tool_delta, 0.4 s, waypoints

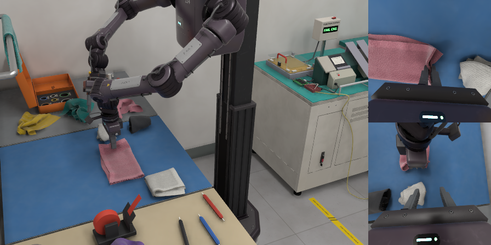R -374 818 1518, -4 87 -49, -88 -26 -40, 52. L -299 926 1412, 0 100 0, -42 0 91, 6. Base. Camera 1744, 0 50 86, 100 1 0

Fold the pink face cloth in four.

R500500500 L502478468494500500499 B500500500
